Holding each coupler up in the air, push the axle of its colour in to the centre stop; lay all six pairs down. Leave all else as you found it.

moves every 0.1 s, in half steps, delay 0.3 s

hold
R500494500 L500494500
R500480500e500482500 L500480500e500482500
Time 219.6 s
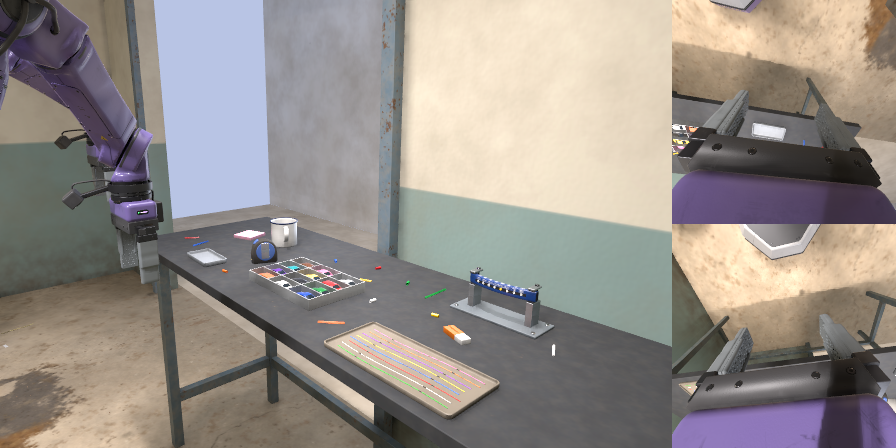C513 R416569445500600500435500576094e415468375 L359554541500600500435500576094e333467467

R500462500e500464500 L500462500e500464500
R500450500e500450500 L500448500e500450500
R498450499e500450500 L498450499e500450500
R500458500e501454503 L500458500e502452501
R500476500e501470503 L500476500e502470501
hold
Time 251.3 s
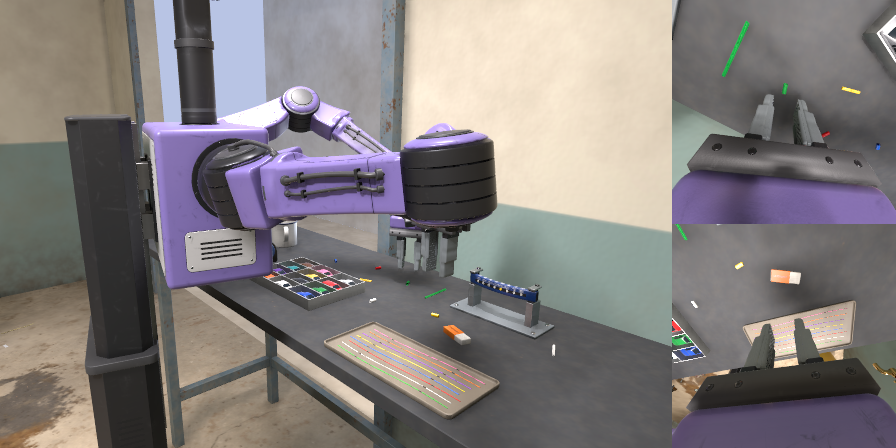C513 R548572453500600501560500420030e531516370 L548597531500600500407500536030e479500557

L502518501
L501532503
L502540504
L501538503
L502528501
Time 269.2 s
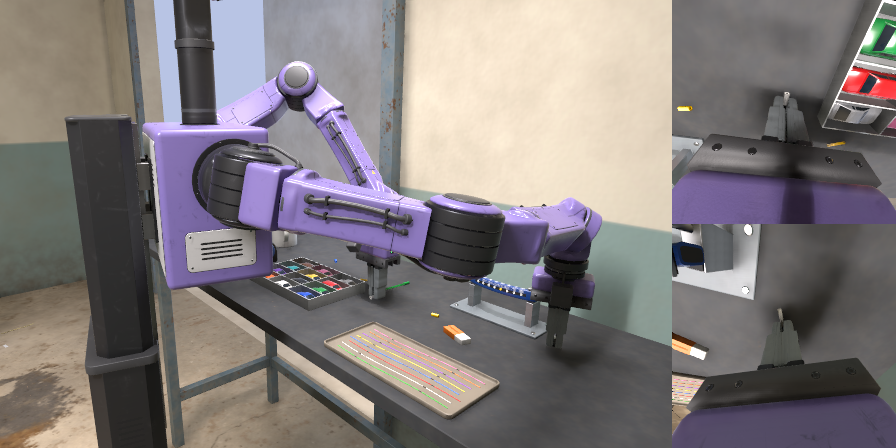C513 R600597442497600503589504455003e539533385 L526603503501600499437502578006e479486539

R445424534518522521500 L524472492475508487500
R420454549519520519500 L524474492476508485500
R398478561519520519500 L526474493476508485500
R387492566519520519500 L527474491476510485500
R384496568518522521500e481510467 L530476490476510485500
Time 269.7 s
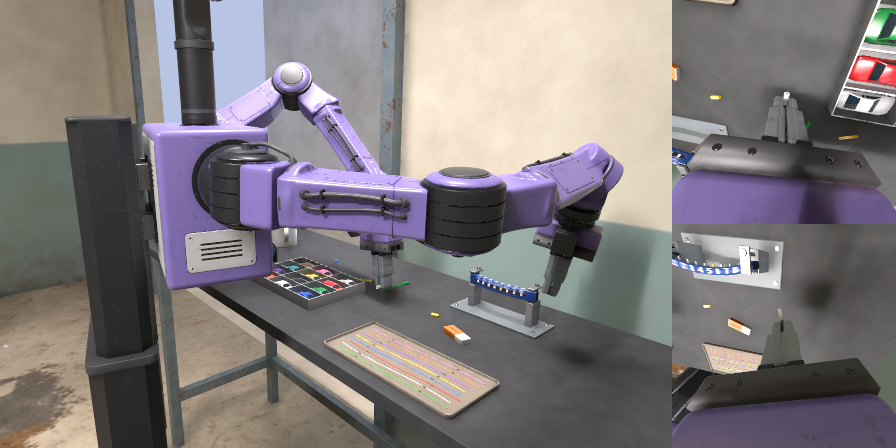C513 R591574448485597519578523442003e538526380 L531596501511598481443522579006e475487551

R381498572518522521500e483512470 L531478491475508484500
R381498572519522522500e484512473 L533480493475508484500
R381498572520520520500e484512476 L531480491474508486500
R380496571520520520500e487510480 L530478490475510487500
R382496570519520519500e489512484 L529476492476508485500
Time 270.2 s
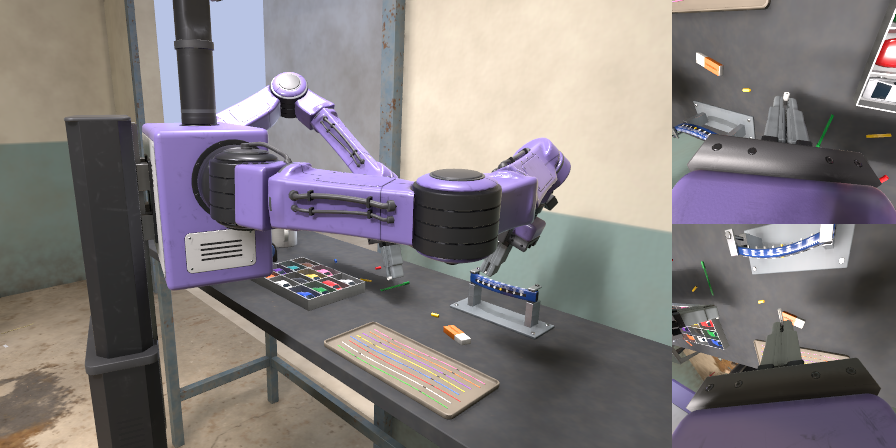C513 R568573462477591534565540435003e534527373 L537591499519591464452541577006e471494563

R382498570519522519500 L529474492476508485500
R386500568519522519500 L526474493476508485500
R401514560520522520500 L521476492478508486500
R423530551519520519500 L513480491481506488500
R458542537516516515500 L505486489486504491500
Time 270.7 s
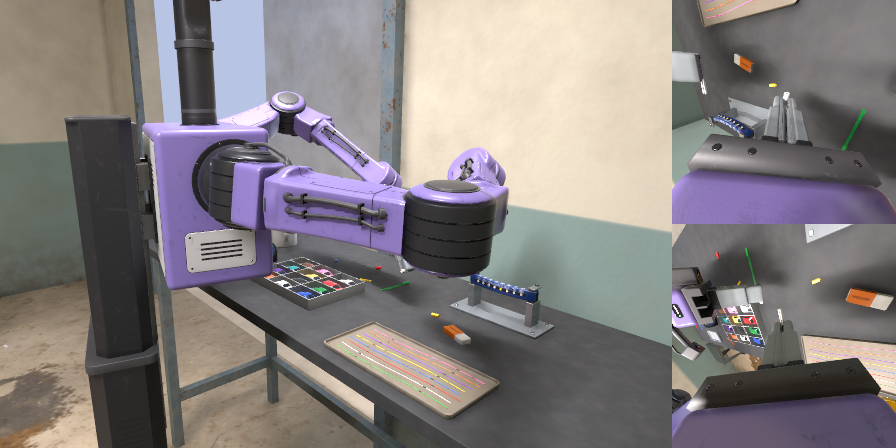C513 R539572479472580552545559433003e532530370 L545585497526578444464562570006e469506573

R487546525512512510500 L496494488492502495500
R506536516507508507500 L490498489497502498500
R511520512 L490500494
R509506508 L492500497
L494500498
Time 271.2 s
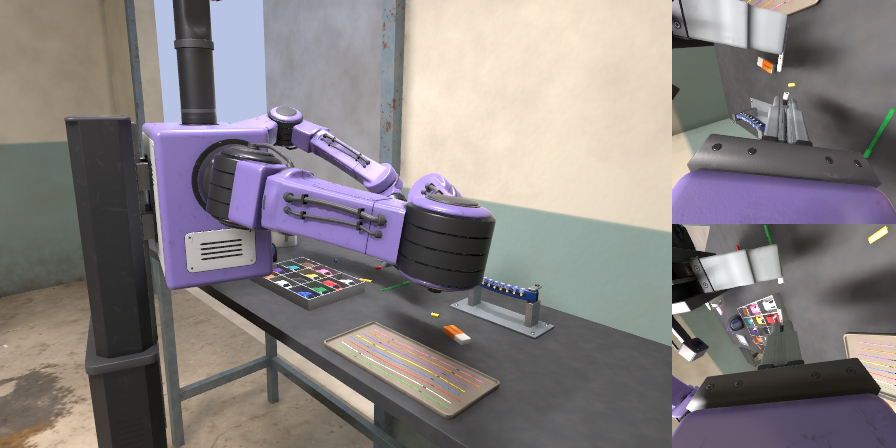C513 R529580488470571564530571436003e531534370 L545582495529571436470571564006e467512577

R502500501
hold
hold
hold
R502500501
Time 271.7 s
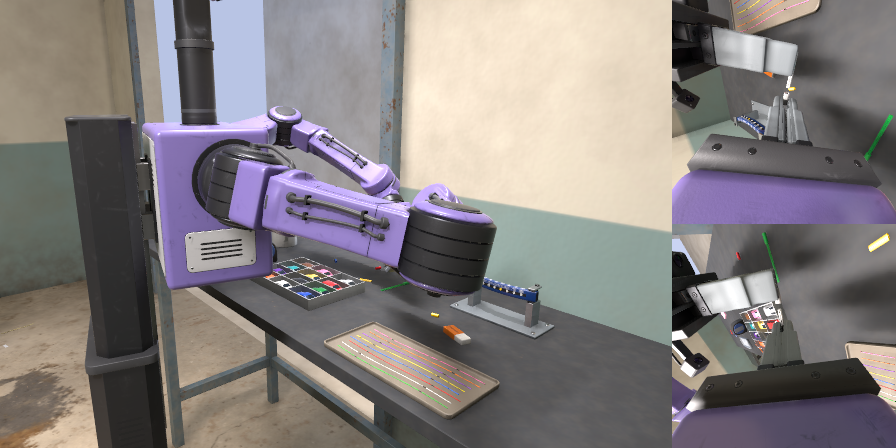C513 R531581489470570565529571436003e532535371 L544582494529571436471571564006e466511577

R503502502 L500500500
R506502502
R506500502
R508500503
R507500504
R507500504e501510503
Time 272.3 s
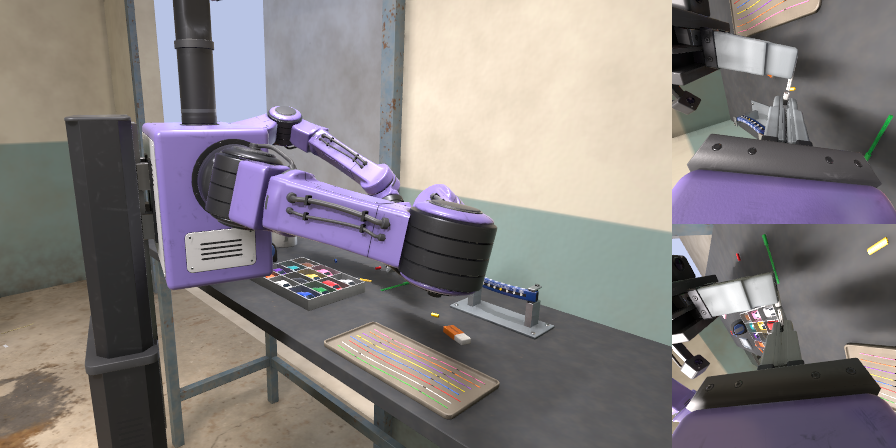C513 R532581489470570565529571436003e532535371 L544582494529571436471571564006e466511577

R510500504
R513500506
R516500508
R521500508
R521500508
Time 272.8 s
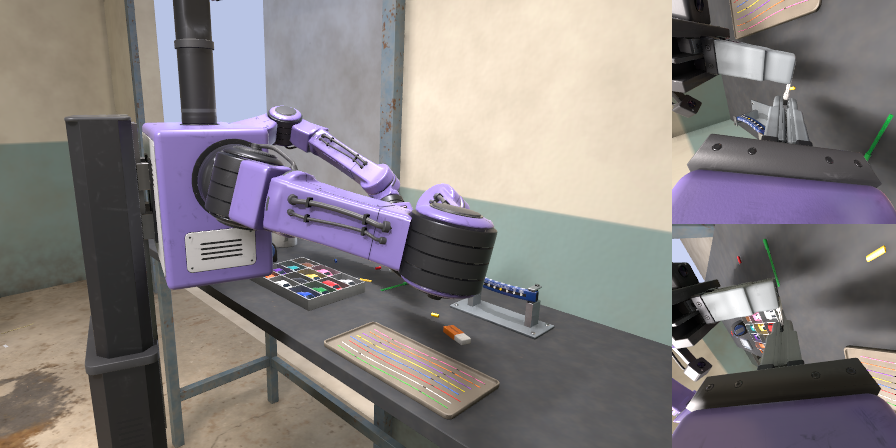C513 R533581490470570564529571436003e533536372 L545582494530571436471571564006e467511577

R519500507
hold
R503500499
R492500495
R492500495
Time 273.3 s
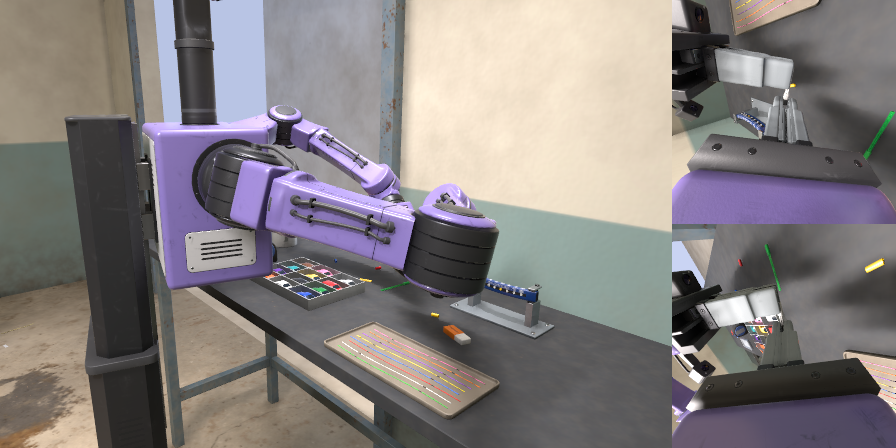C513 R535582491469570564529571436003e534536374 L545582495531571437470570565006e467511577

R495498497
L498500499
hold
hold
L500500500500500500524
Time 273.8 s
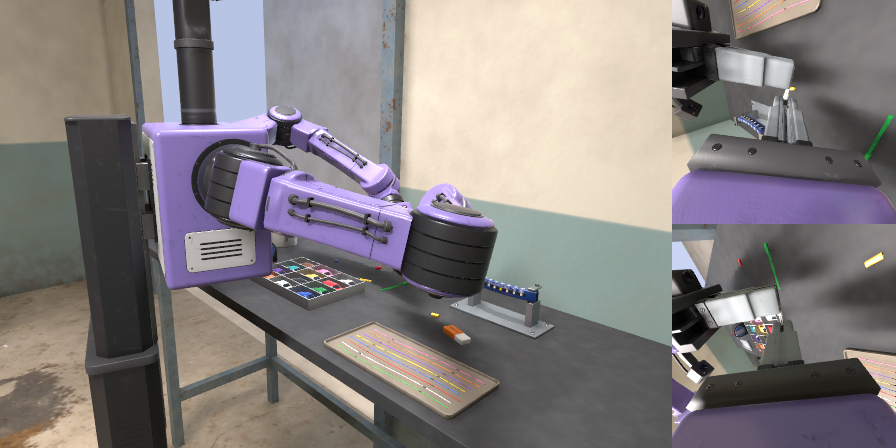C513 R534581490470570564529571436003e533536373 L544582494529571436471571564006e467511577

hold
L500500500
hold
R498500499 L498496503
R497500498 L499492509
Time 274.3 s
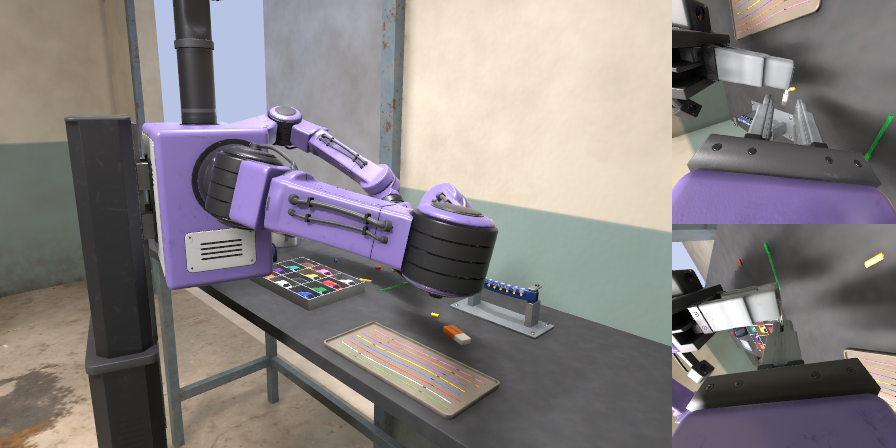C513 R534581490470570565529571436003e533536373 L544582494529571436471571564030e467511577

R492502497498502499500 L493486522503502499500
R490506496494504498500 L486484534506506499500e477500518
R489512495488508497500 L475488548512512500500
R492520495481514497500 L461498558519520500500
R492526495472518496500 L454506566523526501500
R494532494467522496500 L448514567528530501500
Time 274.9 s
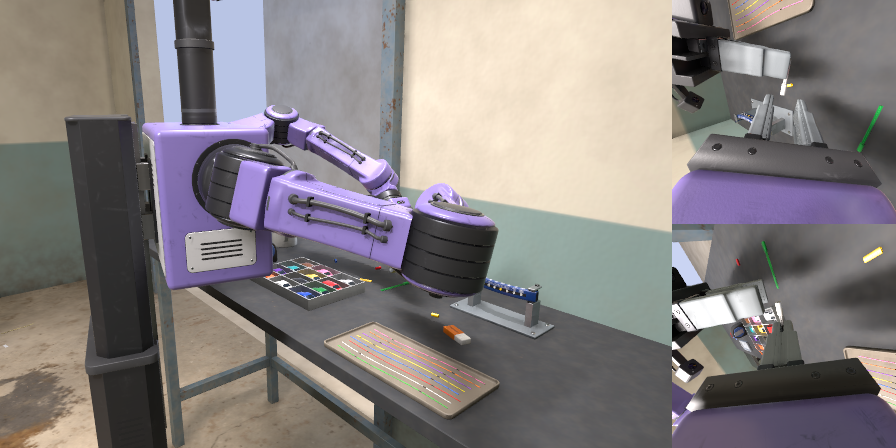C513 R533582489473573563528569433003e533535372 L542579500527573437473568568030e462510580

R494534494464522494500 L446520567531530500500
R494534494464524494500 L447520568531530500500e470486514
R493534493464524494500e524488548 L445520569531532500500e470490514
R493532493464524494500e524488553 L446520570532532501500e471490512
R494532491464524494500e522488559 L445520572532532501500
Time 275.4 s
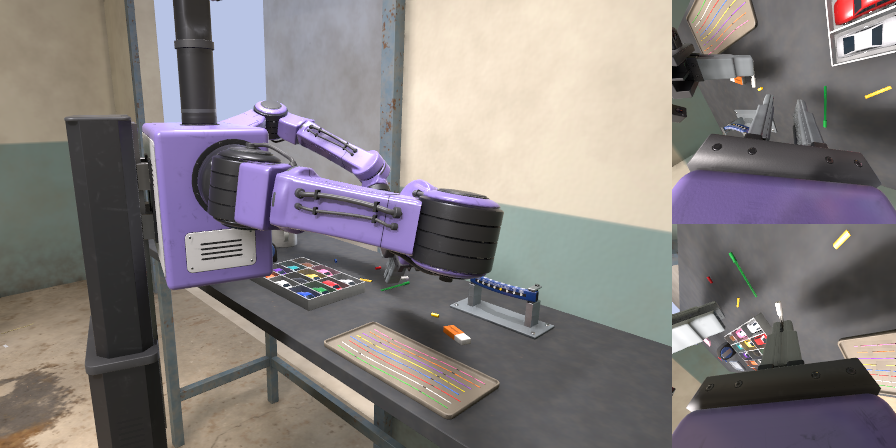C513 R531590488484587546517549414003e537532379 L530582515515585449490552585030e455507584

R494532491464524494500 L448518571532532501500
R494532491464524494500 L446518570531530500500
R493530493463524495500 L448518571531530500500
R493528493465522495500 L447518573532532499500e466494509
R493528493470520495500 L447518573532532501500e461498513
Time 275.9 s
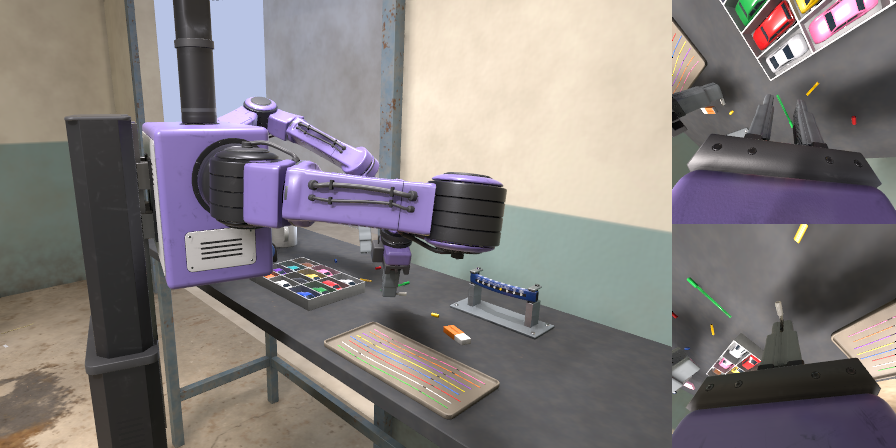C513 R530598486496598519499519402003e542529392 L517587533504596471515528595030e447504587

R494528494479514496500 L449518570531530500500
R498524496488508497500 L454514566531528500500
R498520499494504498500 L461512554525524502500
R498514499 L471508538519518500500
R500508500 L483506523512510500500
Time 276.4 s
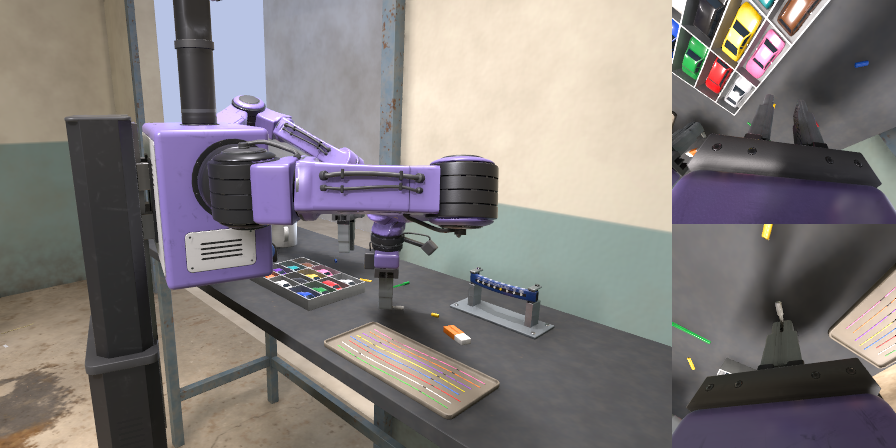C513 R528604485500600501488501401003e544526405 L507591547501600491535508593030e438503589

L493502512
R500500500500500500527 L498500503502502501500
R500500500
hold
hold
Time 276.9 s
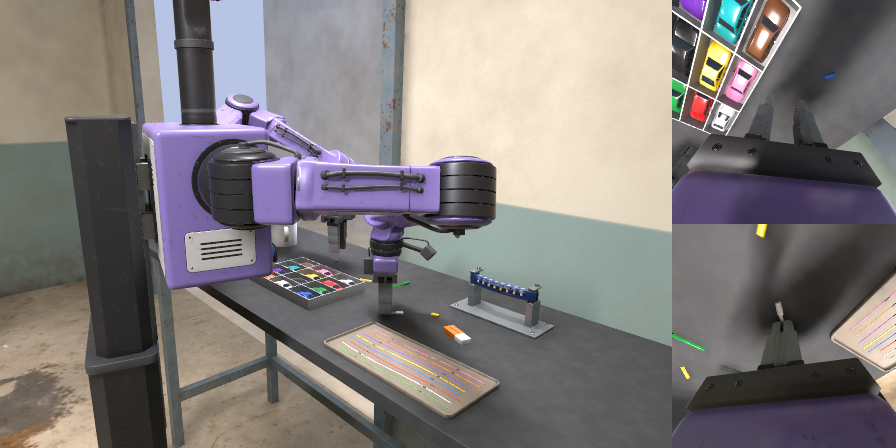C513 R528606485500600500487500401021e544527406 L503592553500600500543500590030e435503590

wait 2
R500494500 L506500494
R501486498500502500500 L513502487
R508472498500508500500e500490488 L526502474
R518462497500516500500 L537502464
R530454498502526501500 L548502454e565494475
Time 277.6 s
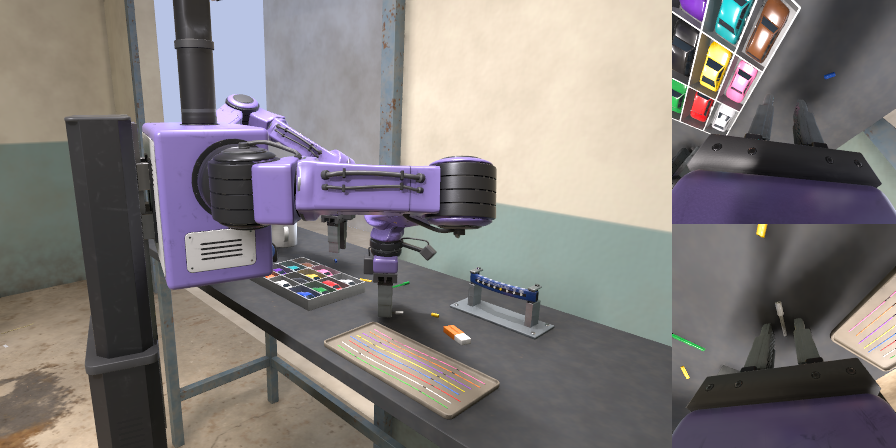C513 R528605485500600500487500401030e544526406 L503592552500600500543500590030e437503589

R543454496500534500500 L554502449e568496472
R556464498500540500500 L556504445e571498467
R563476497500544500500 L555504447e568498463
R569488496499544502500 L552506452e560502465
R568494493499542502500 L546508458e551506468
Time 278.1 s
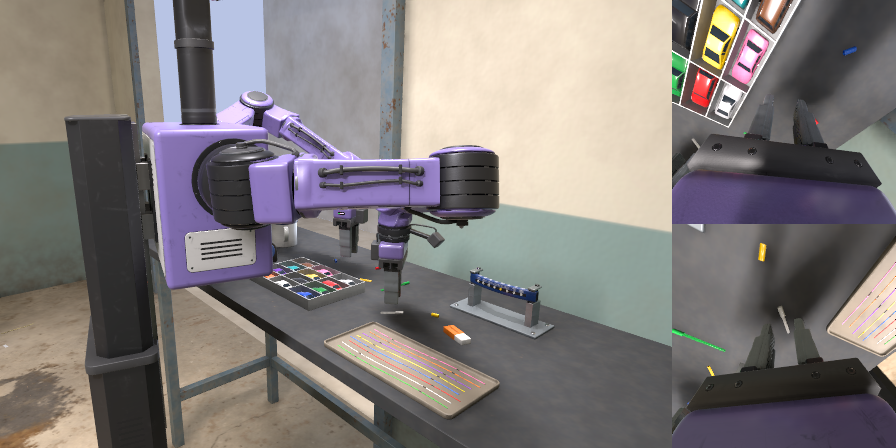C513 R534596484501600500469501405030e544521403 L513592543500600500543500590030e451501584

R560502495500534500500 L532512468
R544508497501528498500 L519514481
R526512500501516498500 L507514493
R512512500500508500500 L503510499
R503510499 L500506500
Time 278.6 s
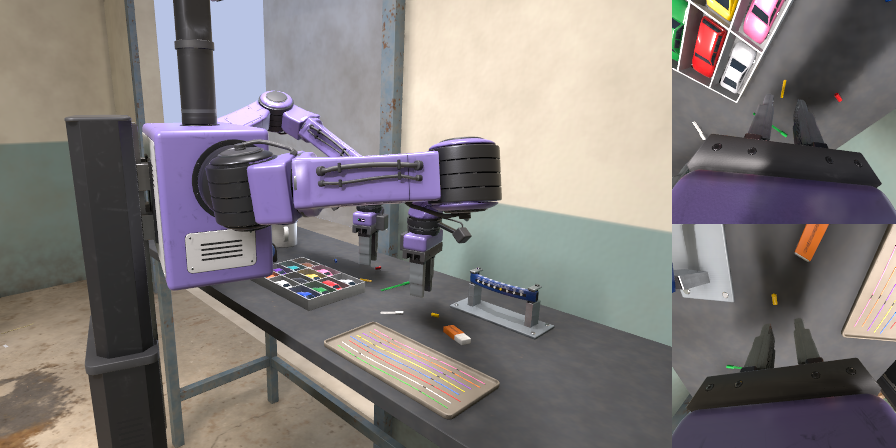C513 R549594483500600500441500419030e543520402 L523594533500600500543500590030e462502577

R500506500 L500504500
hold
L500502500
hold
hold
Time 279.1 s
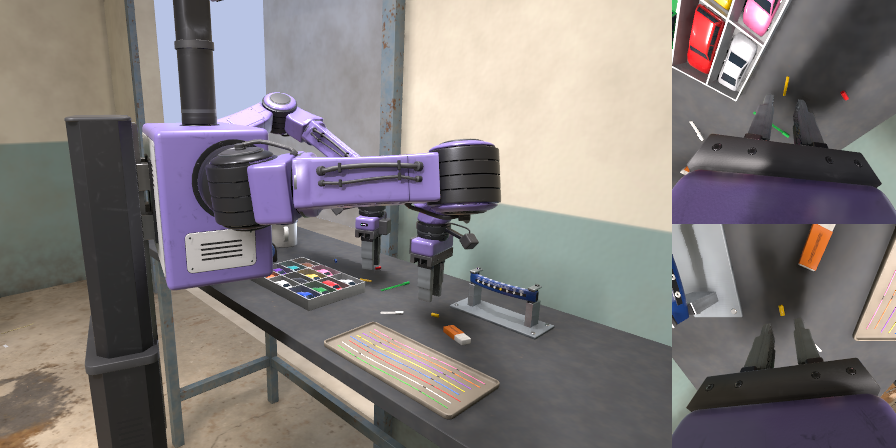C513 R552596483500600500437500423030e543521402 L524596533500600500543500590030e463503576

hold
R500510500500500500488 L500508500500500500485
R501520498 L500518500
R503532499 L500532500
R503538499 L500540500
R503538499 L502538501
R501530498e501520503 L500528500e510520499
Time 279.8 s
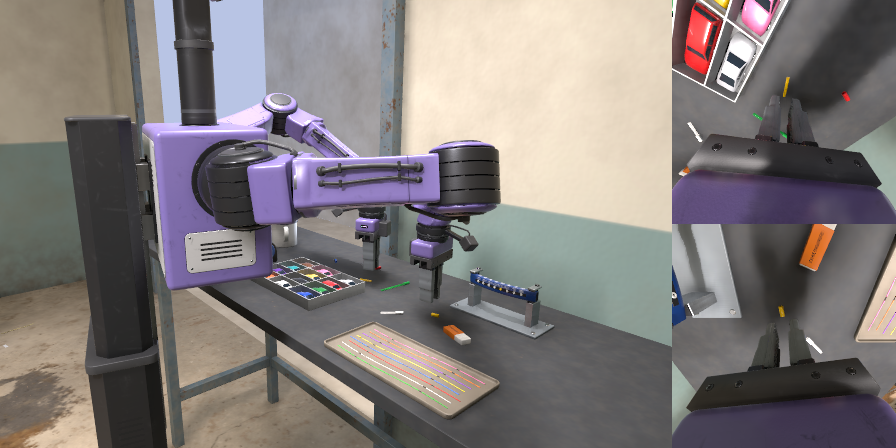C513 R552599483500600500437500423018e544522403 L524599533500600500543500590015e464504576

R500518500 L500518500e507516500
R500512500 L500512500e504512500
hold
hold
hold
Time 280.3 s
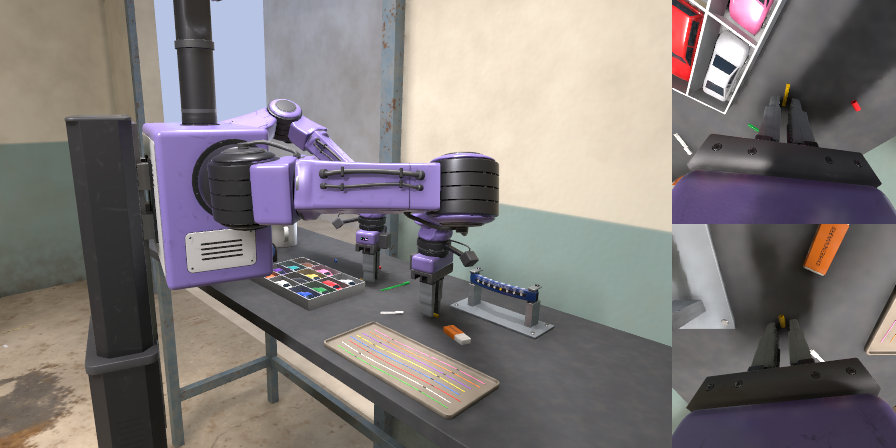C513 R552605483500600500437500423018e544526403 L524606533500600500543500590015e466508576

R498500499500500500482 L498498499500500500485
hold
hold
L499500502
hold
